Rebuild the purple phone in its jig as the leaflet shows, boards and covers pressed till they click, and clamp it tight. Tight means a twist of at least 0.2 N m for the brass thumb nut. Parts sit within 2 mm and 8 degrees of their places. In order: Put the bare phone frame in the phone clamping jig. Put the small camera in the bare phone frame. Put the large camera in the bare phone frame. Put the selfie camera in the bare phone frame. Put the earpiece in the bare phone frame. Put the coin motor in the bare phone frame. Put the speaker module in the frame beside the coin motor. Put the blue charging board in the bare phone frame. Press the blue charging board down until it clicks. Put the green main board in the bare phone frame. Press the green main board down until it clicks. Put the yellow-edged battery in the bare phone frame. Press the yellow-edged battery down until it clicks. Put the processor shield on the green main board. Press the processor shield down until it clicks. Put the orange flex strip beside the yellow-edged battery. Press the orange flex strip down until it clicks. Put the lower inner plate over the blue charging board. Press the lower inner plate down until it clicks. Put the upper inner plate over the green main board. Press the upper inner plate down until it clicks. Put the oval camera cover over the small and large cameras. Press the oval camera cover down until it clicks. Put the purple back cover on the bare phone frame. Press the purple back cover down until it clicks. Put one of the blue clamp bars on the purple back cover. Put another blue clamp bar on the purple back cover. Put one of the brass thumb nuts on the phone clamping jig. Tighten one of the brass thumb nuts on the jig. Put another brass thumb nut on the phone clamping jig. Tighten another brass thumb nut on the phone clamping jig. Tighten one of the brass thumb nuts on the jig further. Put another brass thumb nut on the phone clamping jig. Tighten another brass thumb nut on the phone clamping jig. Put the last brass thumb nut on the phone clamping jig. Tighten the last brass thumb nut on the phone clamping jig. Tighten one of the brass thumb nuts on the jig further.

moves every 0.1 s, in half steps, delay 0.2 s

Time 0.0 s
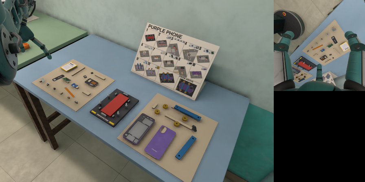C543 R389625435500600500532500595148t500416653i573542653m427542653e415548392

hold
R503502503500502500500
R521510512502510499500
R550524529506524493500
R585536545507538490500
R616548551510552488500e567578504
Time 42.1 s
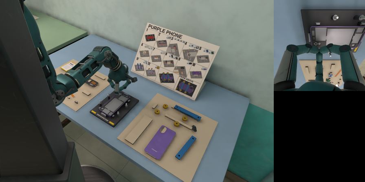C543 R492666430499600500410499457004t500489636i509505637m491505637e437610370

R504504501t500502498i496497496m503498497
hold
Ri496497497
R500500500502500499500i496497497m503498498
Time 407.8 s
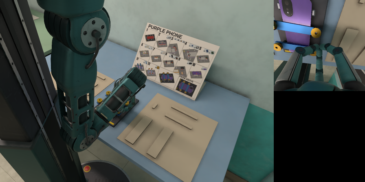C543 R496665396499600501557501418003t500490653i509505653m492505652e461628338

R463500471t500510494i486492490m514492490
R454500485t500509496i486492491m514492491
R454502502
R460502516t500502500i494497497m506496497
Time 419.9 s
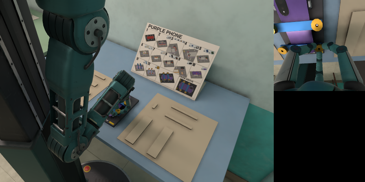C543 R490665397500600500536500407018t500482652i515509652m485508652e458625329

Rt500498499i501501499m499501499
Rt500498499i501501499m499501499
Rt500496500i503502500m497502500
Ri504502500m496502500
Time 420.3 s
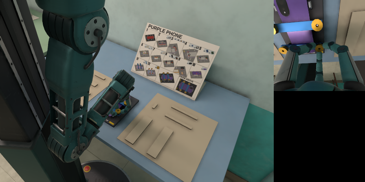C543 R490665397500600500535500406024t500479652i518510652m483510652e458625329

hold
hold
R500502500500496500500t500499500
R500502500500474500500
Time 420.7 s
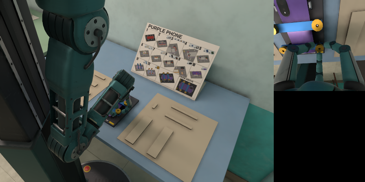C543 R490665397500600500535500406032t500476652i521512652m479512652e458626329

R500500500500452500500
R500498500500440500500
R500500500500442500500
R500500500500462500500
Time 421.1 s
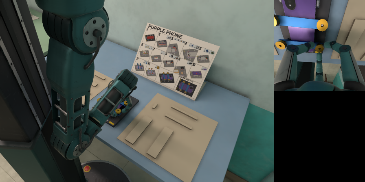C543 R490665397500600501560500420033t500475652i521512652m479512652e460627334

hold
hold
hold
hold
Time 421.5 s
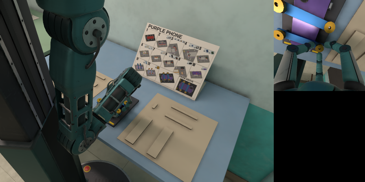C543 R489665397500600501573500432033t500475652i521512652m479512652e462627336

hold
R502502501
hold
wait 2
Rt500505500i496498500m504498500
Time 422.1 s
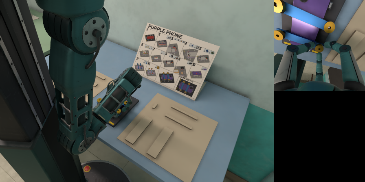C543 R490665397500600501573500431033t500475652i521512652m479512652e462628336

Rt500510500i491495500m508495500
Rt500508497i490494496m509495496
Rt500499500i499500500m501500500
Rt500509497i491495496m509495496
R501500498t500521490i477486486m523486486
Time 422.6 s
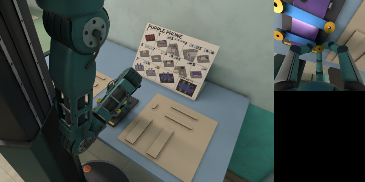C543 R490665397500600501573500431021t500481652i516509652m484509652e462628336

Rt500532481i464479472m535479472
Rt500533478i463479468m536479469
Rt500532479i464479469
Rt500531480
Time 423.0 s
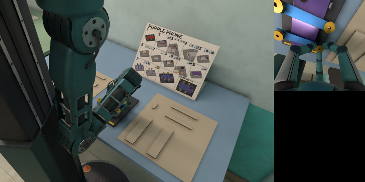C543 R490666397500600501573500431018t500483652i515509651m485509651e462627336

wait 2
R501498498498516499500
R501498498498534499500
R501498498500542500500
R499498496500542500500
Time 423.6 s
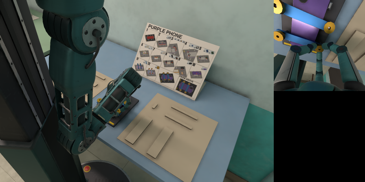C543 R490666397500600500567500426017t500483652i514508651m484509651e461627335

R499498496500542500500
R499498498500540500500
R497498497500528500500i466480471
hold
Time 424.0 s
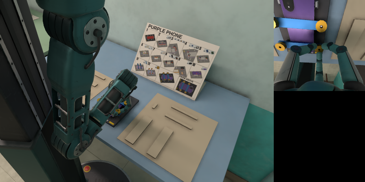C543 R490666397500600500543500410017t500484651i514508651m484509651e458626331

hold
R498500499500500500500
hold
hold
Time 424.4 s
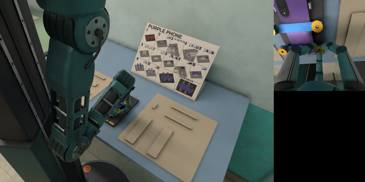C543 R490666397501600500536500407017t500484651i514508651m484509651e458626330

hold
R500500500500500500500
hold
hold
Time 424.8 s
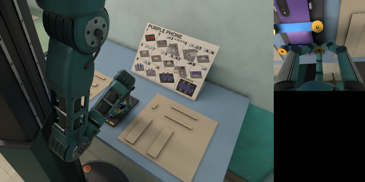C543 R490666397501600500537500407017t500484651i514508651m484509651e458626330

hold
Rt500528482i467482473m536479471
Rt500514493i482491489m519489489
Rt500499500i499500500m501500500
Ri501500500m499500500
Rt500499500i501501500m499500500
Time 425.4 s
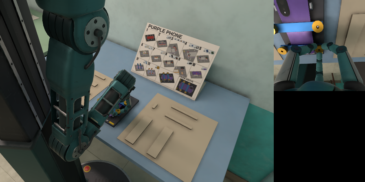C543 R490666397500600500538500408019t500483651i514508651m483510652e458626330

Rt500499500i501501500m499500500
Rt500497500i502501500m498501500
Rt500496499i503501499m498501499
hold
Rt500498500i503501500
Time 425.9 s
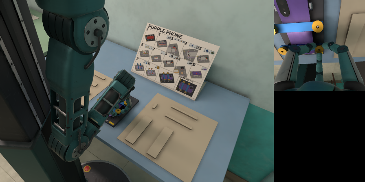C543 R490666397501600500537500407026t500479652i517510652m480512652e458626330

Rt500498501m500500501
R500500500500488500500i502501501m500500501
R499498498500464500500i502501501m500500501
R499498498499446502500t500499501
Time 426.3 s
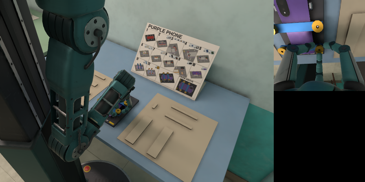C543 R490666397501600500543500410030t500476652i520511652m479512652e458626331

R499500498499440502500m499500500
R500500500500454500500
R500500500500478500500
hold
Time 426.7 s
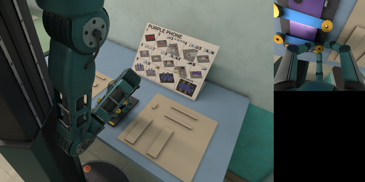C543 R490665397500600500571500430032t500475653i521512652m479512652e461627336

R500500500
Rt500501500
Rt500506500i496498500m505497500
Rm509495500
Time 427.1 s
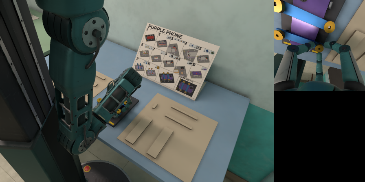C543 R490665397500600500573500431032t500476653i521512652m479512652e462628337

Rt500506500i496498500m504498500
Rt500501500i496498500m505497500
Ri496498500m500500499
Rt500503499i499499500m503498499
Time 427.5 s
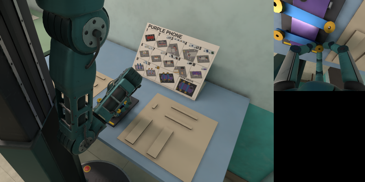C543 R490665397500600500573500431022t500480653i517510653m483510653e462628337

Rt500516492i484491490m518490489
Rt500526486i473484480m530483479
Rt500522488i476486484m526485483
Rt500521489i477487485
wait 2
R500498500500516500500m524486484
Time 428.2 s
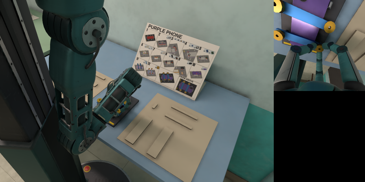C543 R490666397500600500572500431018t500483652i515509652m485509652e462628336

R500498500500532500500
R502498501500540500500
R502498499500542500500t500523487i473484481m527484481
R502498499501544498500t500525486i470482478m529483479
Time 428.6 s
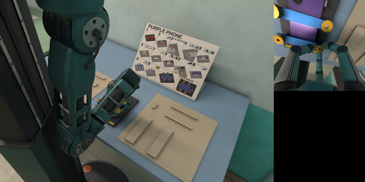C543 R489666397500600500559500419018t500483652i516509652m485508652e460627334

R502498499501542498500t500527483i467481474m532481475
R501498496500526500500t500527484i468481475
R499498496t500525485i470483477
R499498496500504500500m533481475
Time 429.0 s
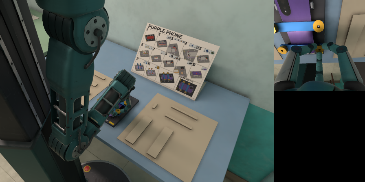C543 R490666397500600500537500407017t500484652i514508651m484509652e458626330

R498500499500500500500
hold
hold
hold
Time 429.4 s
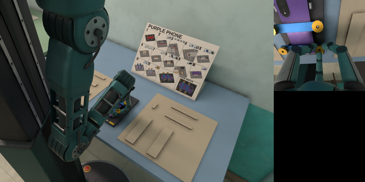C543 R490666397500600500537500407017t500484652i514508651m484509652e458626330

hold
Rt500515492i481489488m522487487
Rt500503499i496498499m504498499
Rt500499500i501500500m499500500
Rt500499500i501501500
Rt500498499i501501499m499501499
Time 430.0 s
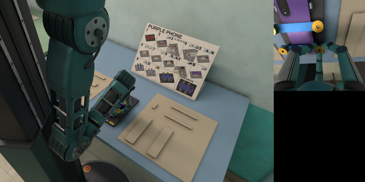C543 R490665397500600500537500407020t500483652i516509652m482510653e458626330

Rt500498499i501501499m499501499
Rt500494500i504502500m496502500
Ri505503500m497502500
Rt500496501
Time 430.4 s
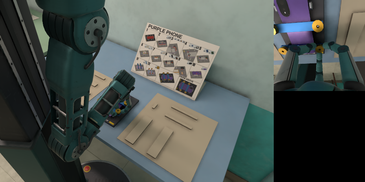C543 R490666397500600500537500407026t500480651i518511652m480511652e458626330

Ri502501501
R501496498
R499490498
R497482495
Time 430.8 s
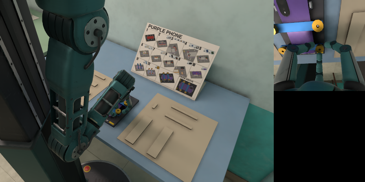C543 R490665397500600500536500407033t500476652i522513653m478513652e458626330

R499474498
R500474500
hold
hold
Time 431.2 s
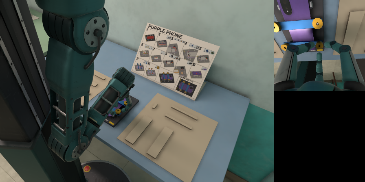C543 R489661397500600500536500407033t500476652i522513653m478513652e458626331

hold
R487488509500494500500
R472478519500488500500
R459480528500468500500
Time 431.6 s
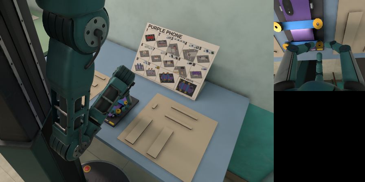C543 R488659397500600500538500407033t500476652i522513653m478513652e459626331

R453490535500450500500
R452496536500442500500
R455500533499440502500
R456502531499440502500
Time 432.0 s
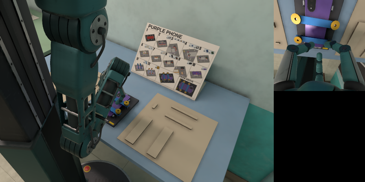C543 R479657404501600500564499423033t500476652i522513653m478513652e467628336

R456504531499440502500
R456516531501440502500
R460528530501444502500
R474534520499464502500
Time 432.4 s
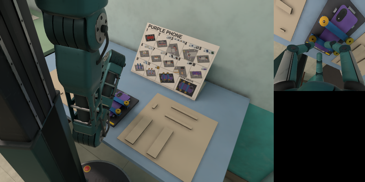C543 R469659411500600500593500463033t500476652i522513653m478513652e472629345

R490530507
R500522500
R502514499
hold
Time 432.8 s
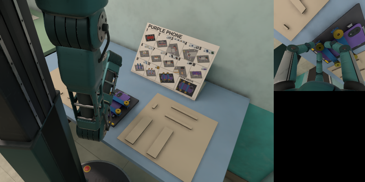C543 R466664413500600500596500473033t500476652i522513653m478513652e472629347

hold
R500500500
hold
Rt500503500i497498500m502499500
Rt500505500i495497500m507496500
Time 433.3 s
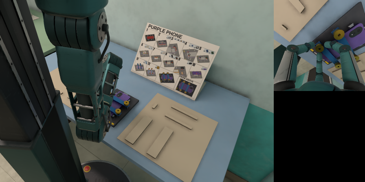C543 R467665413500600500596500473033t500476652i522513653m478513652e472629347

Rt500505500i495497500m509495500
Rt500505500i495497500m504497500
Rt500505500i499499499m504498500
Rt500506497i490494495m509495495
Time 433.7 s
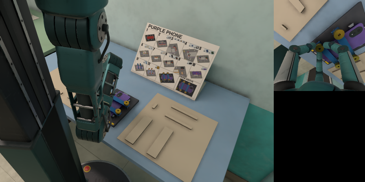C543 R467665413500600500596500473022t500481653i518510654m484509653e472629347

Rt500517491i476486485m523486485
Rt500526483i465480474m534481473
Rm532481474
Rt500526484
Ri467481474m532481474
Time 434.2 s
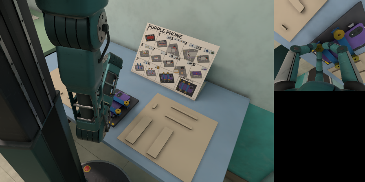C543 R467666413500600500596500473018t500482652i516509652m486508652e472629346

Rt500528482i466480472m533481472
hold
R498498499500502500500
R498498501500518500500t500529482i465480471m534480471
R498498501500536500500t500529481
R498498499502544501500i464479470m535480470
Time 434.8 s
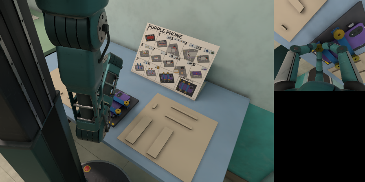C543 R467666413500600500596500471018t500482652i516509652m486508652e472629346

R498498499502546501500
R498498501500548500500
R498498501500548500500
R498496501500548500500
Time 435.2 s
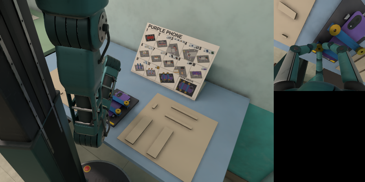C543 R467666412500600500582500443018t500482651i516509652m486508651e471629340

R499498502500548500500
R499498502502548499500
R499496502502546499500t500530480m535479469
R499496502500536500500
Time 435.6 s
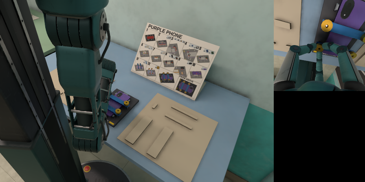C543 R467666412500600499558500419017t500482651i515509652m486508651e472628335

R499498502500524500500
R499498502502518501500
R499496502502518501500
R501496502500518500500
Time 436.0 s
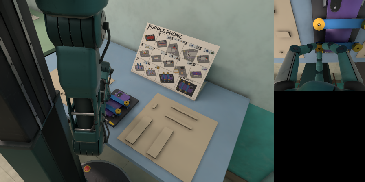C543 R466666412500600500539500408017t500482651i516509652m487508651e473628333

R500500500500498500500
hold
Ri464478469m535479469
hold
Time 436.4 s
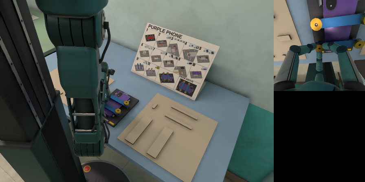C543 R466666412500600500536500407017t500482651i516509652m487508651e473628333

hold
Rt500527484i468481475m530481475
Rt500512495i485491492m514491492
Rt500499500i500500501m500500501
Rt500499500i501500500m499500500
Rt500499499i501501499m499501499
Rt500499499i501501499m499501499
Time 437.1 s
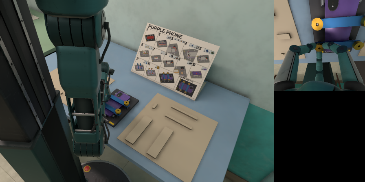C543 R466665412500600501536501407022t500480652i517510653m485509653e473628333

Rt500497499i502501499m498501499
Rt500497500i502501500m498501500
Rt500499500
Rt500500501i502501500m497502500
R500500500500498500500t500499501m496502501
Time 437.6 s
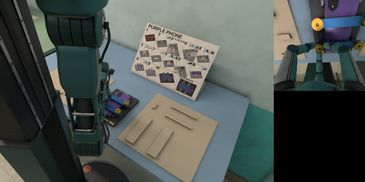C543 R466666412500600500536500407027t500477651i520511652m483510652e473628333

R500500500500474500500
R500500500500442500500
R501498502500422500500t500499500
R501498502500416500500
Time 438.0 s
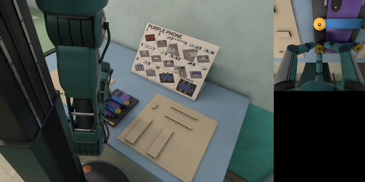C543 R466666412500600500554500416031t500476652i521512652m479512652e472628334

R501498502498416499500
R501498502498418499500
R501498502500444500500
R502500501500476500500
